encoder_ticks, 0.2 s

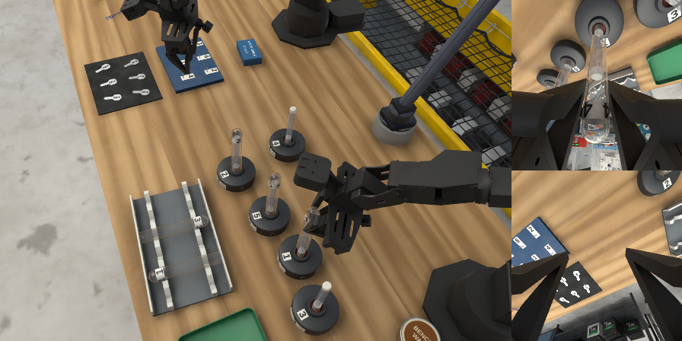R joints 36 44 26 2 111 59, 485 -157 204, -3 1 -100, 39 92 0, 66. L joints 34 -15 124 0 41 1, 361 267 156, 41 -27 -87, 55 84 -1, 22. Camera 575 558 782, -20 -55 -81, -96 29 4
2454,2543,2349,2070,3312,2719,66,2437,1877,3464,2043,2513,2064,22

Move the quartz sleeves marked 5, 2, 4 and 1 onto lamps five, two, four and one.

2454,2543,2349,2070,3312,2719,66,2437,1854,3408,2043,2590,2062,18
